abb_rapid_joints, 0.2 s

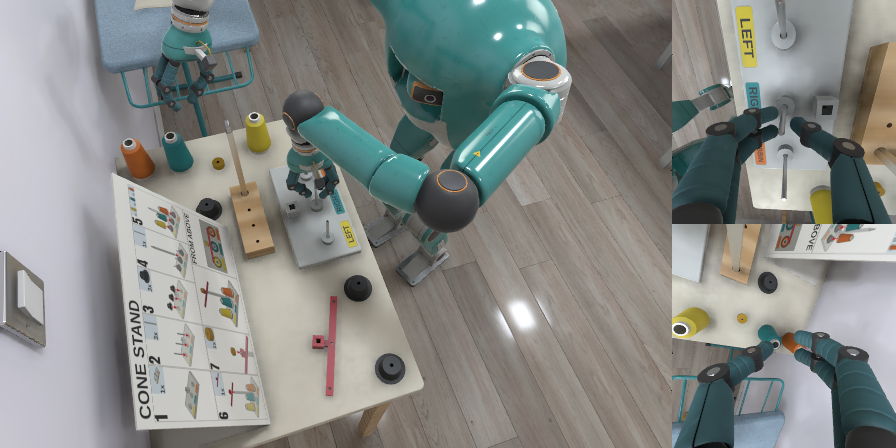R joints 128 71 -72 99 92 -88 54, 593 -180 251, 37 4 -93, 93 5 37, 22, tips 0 -20 145, 12 19 146, -12 19 147. L joints 121 47 -82 106 -82 87 62, 449 37 71, -3 7 -100, 91 -40 -5, 12, tips 0 15 145, 12 -14 147, -12 -14 146. Torso joints 353. Base. Camera 784 523 964, -31 -38 -87, -79 61 2
T_ROB_R: MoveAbsJ [128.2,71.1,-71.9,98.8,92.1,-88.3,54.2], vmax, fine, tool0;
T_ROB_R: g_MoveTo 22.2;
T_ROB_R: Set_thumb [0.0,-20.3,145.3];
T_ROB_R: Set_index [11.5,18.8,146.4];
T_ROB_R: Set_middle [-11.5,19.2,147.0];
T_ROB_L: MoveAbsJ [121.2,46.6,-82.3,106.4,-82.2,86.9,61.7], vmax, fine, tool0;
T_ROB_L: g_MoveTo 12.3;
T_ROB_L: Set_thumb [0.0,15.4,145.5];
T_ROB_L: Set_index [11.5,-14.3,147.0];
T_ROB_L: Set_middle [-11.5,-13.6,146.5];
Set_torso [353.3];
Set_base [0.0,0.0,0.0];

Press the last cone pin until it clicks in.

T_ROB_R: g_MoveTo 22.6;
T_ROB_R: Set_thumb [0.0,-20.4,145.3];
T_ROB_R: Set_index [11.5,19.0,146.9];
T_ROB_R: Set_middle [-11.5,19.3,146.9];
T_ROB_L: MoveAbsJ [121.2,46.7,-82.3,106.5,-82.3,86.9,61.7], vmax, fine, tool0;
T_ROB_L: g_MoveTo 2.5;
T_ROB_L: Set_thumb [0.0,10.9,145.5];
T_ROB_L: Set_index [11.5,-8.8,146.9];
T_ROB_L: Set_middle [-11.5,-8.9,146.4];
Set_base [0.1,0.0,0.0];
